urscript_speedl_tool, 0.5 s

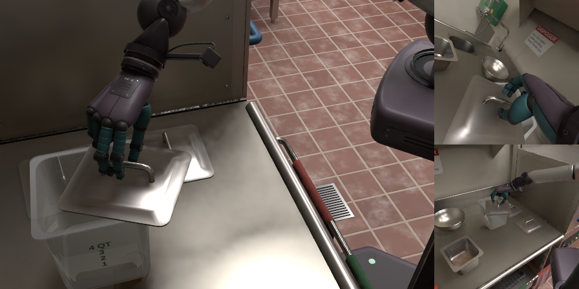R -142 564 575, -12 96 -25, -41 -27 -87, 34, tips 15 23 124, 24 71 125, 6 72 125, -10 40 66, -21 40 59. Camera 784, 0 68 74, 100 0 0

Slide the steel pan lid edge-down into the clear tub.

speedl(in_tool([0.063, -0.017, -0.059, 0.40, -0.40, -0.51]), a=5)
rq_move(165)
set_thumb([0.000, 0.000, 0.000])
set_index([0.000, 0.000, 0.000])
set_middle([0.000, 0.000, 0.000])
set_ring([0.000, 0.000, 0.000])
set_little([0.000, 0.000, 0.000])
